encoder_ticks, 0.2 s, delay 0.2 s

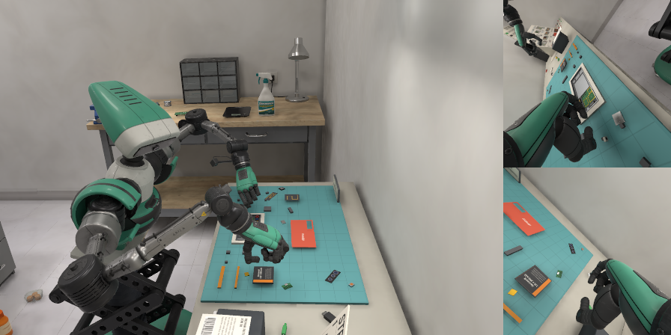R joints 95 80 -55 107 86 -79 16, 541 -358 137, -1 0 -100, 98 18 0, 16, tips 17 25 106, 17 69 107, 6 43 74, -10 40 66, -22 39 60. L joints 134 66 -113 126 107 -48 -38, 466 119 36, 29 5 -95, -4 100 4, 7, tips 17 -31 107, 18 -63 108, 6 -43 74, -10 -41 65, -22 -39 59. Torso joints 136. Base. Camera 583 -1165 752, -8 91 -40, 100 6 -4
3133,2956,1427,3261,3024,1148,2227,16,17,25,106,17,69,107,6,43,74,-10,40,66,-22,39,60,3572,2796,767,3486,3265,1497,1611,7,17,-31,107,18,-63,108,6,-43,74,-10,-41,65,-22,-39,59,136,0,0,2048

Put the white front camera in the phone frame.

3133,2956,1426,3260,3023,1148,2226,16,17,25,106,17,69,107,6,44,75,-9,40,66,-21,39,60,3563,2945,748,3594,3138,1553,1557,8,17,-30,106,18,-64,108,6,-43,74,-10,-41,65,-21,-40,60,137,0,0,2048
